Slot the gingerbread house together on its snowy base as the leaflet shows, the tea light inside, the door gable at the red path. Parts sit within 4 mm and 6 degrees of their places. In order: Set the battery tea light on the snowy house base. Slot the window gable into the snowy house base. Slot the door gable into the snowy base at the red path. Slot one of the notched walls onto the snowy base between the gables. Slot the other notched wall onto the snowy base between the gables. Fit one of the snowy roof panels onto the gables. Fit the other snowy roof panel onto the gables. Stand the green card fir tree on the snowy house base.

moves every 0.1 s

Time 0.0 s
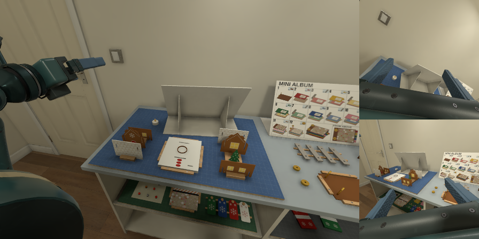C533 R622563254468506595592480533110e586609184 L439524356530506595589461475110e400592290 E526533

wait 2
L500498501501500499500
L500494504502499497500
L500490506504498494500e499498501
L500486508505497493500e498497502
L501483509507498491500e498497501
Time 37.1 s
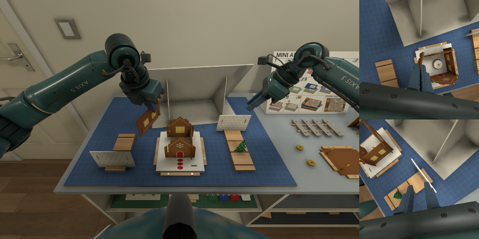C543 R565584361459590517541502591024e618552285 L478579351514594530591500458002e409554305 E500543

R529518510502480501500 L522502497500480500500
R526521510501481501500 L522505497501481501500e524496511
R521523509501482501500 L519508497501482501500e519492509
R515523507502485501500 L515511497500484500500e517494507
R507520504501489500500 L509513498500489500500e510502503
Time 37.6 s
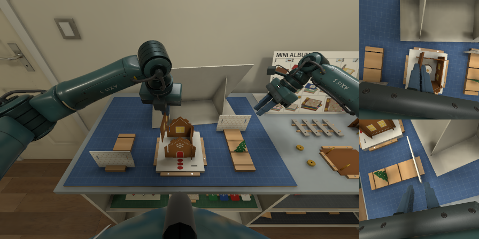C543 R579596366453588503506500600024e612554290 L489582349501594534600501494002e420552310 E500543

R501517502501494500500 L505514499500494500500
R498510501 L502510499
L501504500500499500500
hold
hold
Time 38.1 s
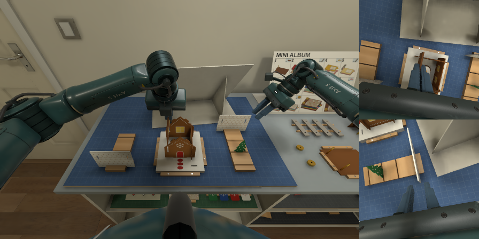C543 R579600367453588501501499600024e611556291 L491586349499594535600501500002e422554310 E500543

L499504501
L498509501501499499500
L498515501
L499517501
L499517500
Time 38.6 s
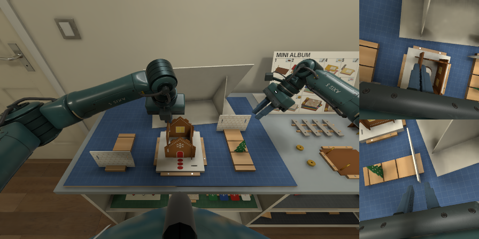C543 R579600367454589501501499600024e611556291 L490591349499594535600501500002e421557309 E500543

L499514500
L500508500
hold
hold
hold
L500501500
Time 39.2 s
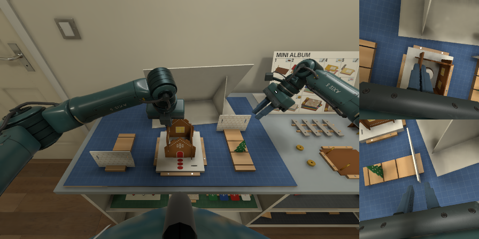C543 R579600367453589501501499600024e611556291 L490595349499594535600501500002e420559308 E500543

L500502499
L500504499
L500505499
L500506500
L500506500
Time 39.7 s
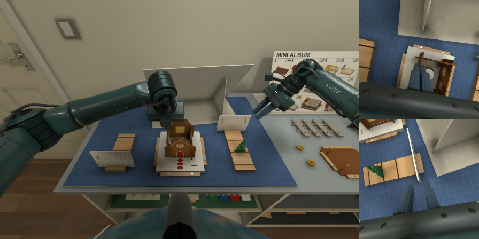C543 R579600367453589501501499600024e611556291 L490597349499594535600501500002e420560308 E500543

L500506500
L500506500
L500506500
L500506500
L500506500
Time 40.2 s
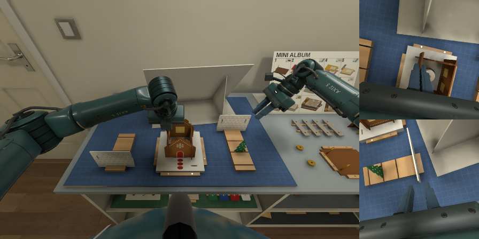C543 R579600367453589501501499600024e611556291 L490600349499594535600501500002e420561308 E500543

L500506500
L500506500
L500506500
L500506500
L500506500
